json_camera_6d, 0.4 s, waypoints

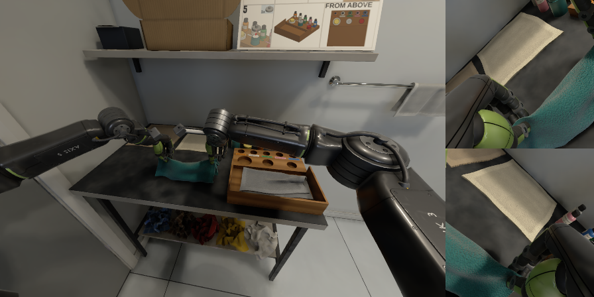R -40 40 562, -5 81 58, -5 -58 81, 2, tips 16 36 125, 21 52 126, 5 53 127, -13 47 121, -28 49 109. L -215 40 570, 4 82 57, -35 55 -76, 1, tips 17 -43 122, 21 -60 125, 4 -59 126, -13 -53 122, -28 -54 109. Base. Head 8 35. Camera 445, 0 -81 -58
{"right": {"position": [-0.040, 0.040, 0.562], "rotation": [-0.997, -0.009, -0.072, -0.053, -0.583, 0.811], "gripper": 0.002, "thumb": [0.016, 0.036, 0.125], "index": [0.021, 0.052, 0.126], "middle": [0.005, 0.053, 0.127], "ring": [-0.013, 0.047, 0.121], "little": [-0.028, 0.049, 0.109]}, "left": {"position": [-0.215, 0.040, 0.570], "rotation": [0.936, 0.166, -0.311, -0.350, 0.546, -0.761], "gripper": 0.001, "thumb": [0.017, -0.043, 0.122], "index": [0.021, -0.060, 0.125], "middle": [0.004, -0.059, 0.126], "ring": [-0.013, -0.053, 0.122], "little": [-0.028, -0.054, 0.109]}, "base": [0.000, 0.000, 0.000], "head": [0.140, 0.618]}

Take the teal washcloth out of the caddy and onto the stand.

{"right": {"position": [-0.032, 0.050, 0.622], "rotation": [-0.997, -0.010, -0.072, -0.052, -0.586, 0.808], "gripper": 0.000, "thumb": [0.019, 0.070, 0.109], "index": [0.019, 0.032, 0.117], "middle": [0.005, 0.042, 0.120], "ring": [-0.013, 0.047, 0.121], "little": [-0.028, 0.049, 0.109]}, "left": {"position": [-0.211, 0.052, 0.621], "rotation": [0.936, 0.167, -0.310, -0.349, 0.549, -0.759], "gripper": 0.000, "thumb": [0.019, -0.065, 0.111], "index": [0.020, -0.043, 0.118], "middle": [0.004, -0.050, 0.121], "ring": [-0.013, -0.054, 0.122], "little": [-0.028, -0.054, 0.109]}, "base": [0.000, 0.000, -0.001], "head": [0.140, 0.621]}
